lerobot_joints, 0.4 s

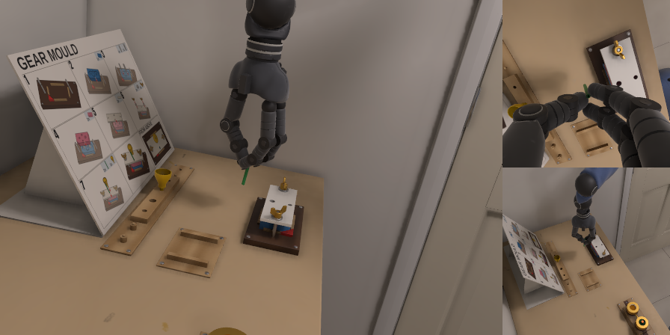R joints 109 40 -126 93 -67 13 -36, 825 -340 941, 0 -1 -100, -100 5 0, 0, tips 0 -9 176, 15 11 178, -15 6 177. Torso joints 729. Base. Camera 438 355 1243, 44 -81 -38, -84 -52 16
{"j1.pos": 109.4, "j2.pos": 39.9, "j3.pos": -126.3, "j4.pos": 93.1, "j5.pos": -66.5, "j6.pos": 12.8, "j7.pos": -36.2, "grip.pos": 0, "thumb_x.pos": 0.0, "thumb_y.pos": -8.7, "thumb_z.pos": 176.3, "index_x.pos": 15.2, "index_y.pos": 11.3, "index_z.pos": 178.2, "middle_x.pos": -15.2, "middle_y.pos": 5.9, "middle_z.pos": 177.5, "t1.pos": 729.1, "forward.pos": 0.0, "left.pos": 0.0, "turn_left.pos": 0.0}

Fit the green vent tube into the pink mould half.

{"j1.pos": 112.3, "j2.pos": 46.4, "j3.pos": -126.5, "j4.pos": 106.2, "j5.pos": -68.6, "j6.pos": 8.7, "j7.pos": -61.1, "grip.pos": 0, "thumb_x.pos": 0.0, "thumb_y.pos": -5.5, "thumb_z.pos": 175.1, "index_x.pos": 15.2, "index_y.pos": 7.3, "index_z.pos": 176.4, "middle_x.pos": -15.2, "middle_y.pos": 4.8, "middle_z.pos": 177.1, "t1.pos": 728.9, "forward.pos": -0.1, "left.pos": 0.0, "turn_left.pos": 0.0}
